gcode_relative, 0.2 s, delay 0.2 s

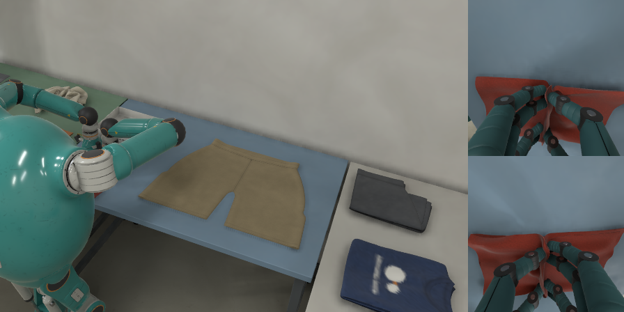R 360 39 818, -1 7 -100, -100 0 1, 0, tips 0 -8 146, 12 10 146, -12 6 147. L 364 120 817, -3 -7 -100, 100 -1 -3, 0, tips 0 11 144, 12 -8 145, -12 -3 146. Base. Camera -746 -1059 2093, 71 36 -60, 51 -85 9

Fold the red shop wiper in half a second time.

T1 G91 G1 X-0.1 Y0.0 Z4.1
T2 G91 G1 X-0.1 Y0.1 Z4.3
